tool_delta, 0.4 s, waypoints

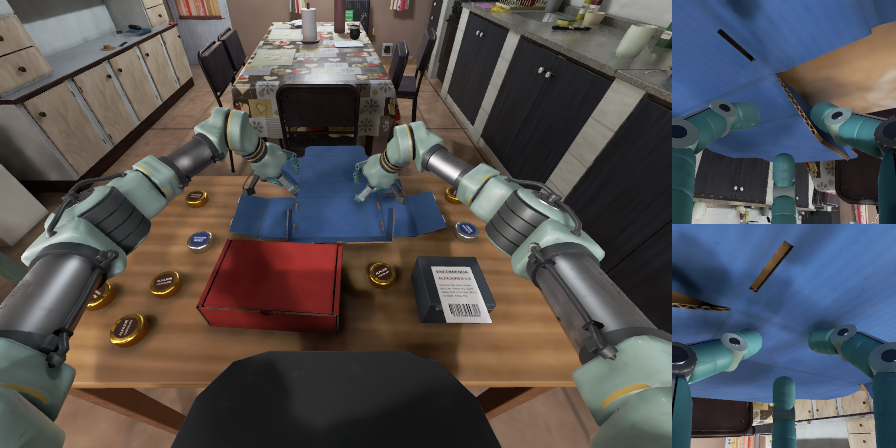R 79 493 632, -34 84 41, -94 -29 -17, 39, tips 0 -27 146, 24 14 146, -24 14 147. L -127 458 625, 37 83 42, -93 34 14, 42, tips 0 30 147, 25 -14 146, -25 -15 147. Base. Head 0 45. Camera 518, 0 71 70, 100 0 0

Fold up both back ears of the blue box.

R502500502499501500503t500496501i500500500m500500500 L497440521495500500499t500497500i500500500m500500500 B500500500
